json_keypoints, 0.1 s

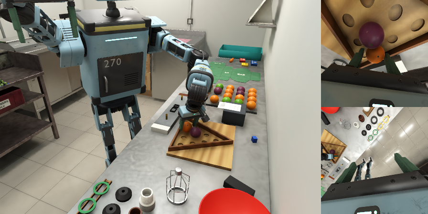R 529 -372 517, 9 0 -100, 0 -100 0, 110. L 496 137 47, -28 7 -96, -26 -97 0, 59. Base. Camera 1134 -449 608, -73 49 -47, 56 83 0
{"right": {"points": [517.8, -372.4, 636.7, 528.5, -307.1, 517.3, 528.6, -437.1, 517.1]}, "left": {"points": [530.2, 128.6, 162.1, 486.0, 99.3, 47.4, 506.4, 175.3, 47.2]}, "base": [0.0, 0.0, 0.000]}

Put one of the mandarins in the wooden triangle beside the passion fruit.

{"right": {"points": [518.2, -372.6, 637.0, 528.8, -307.3, 517.6, 529.0, -437.3, 517.3]}, "left": {"points": [528.7, 126.9, 173.2, 484.8, 97.2, 58.4, 505.3, 174.1, 58.2]}, "base": [-0.1, -0.2, 0.000]}
